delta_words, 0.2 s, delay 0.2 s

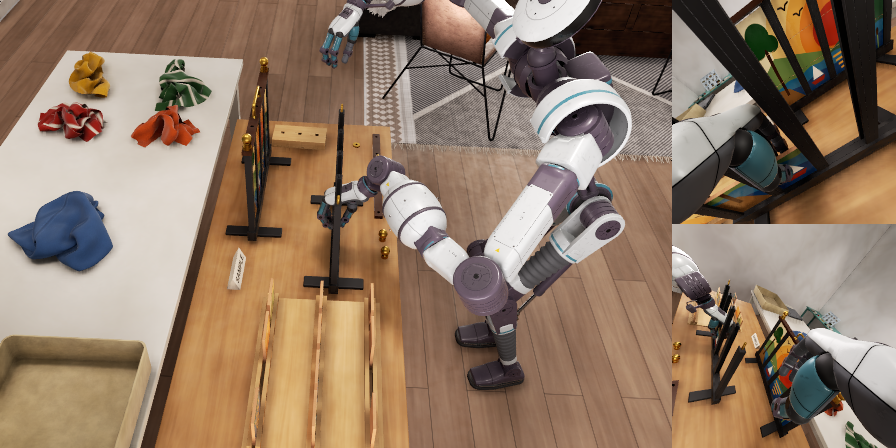R 51 1017 1893, -11 99 -13, -65 -17 -74, 41, tips 21 27 153, 30 88 155, 6 88 154. L 57 1323 1462, -6 100 2, 100 6 -4, 11, tips 21 -42 153, 29 -74 155, 5 -74 154. Base. Camera 1453, 3 67 74, 100 -4 0

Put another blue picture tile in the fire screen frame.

R right 0 open 1t500500500i500500500m500500501 L up 17 open 11t501506500i501495500m501494500 B500500500
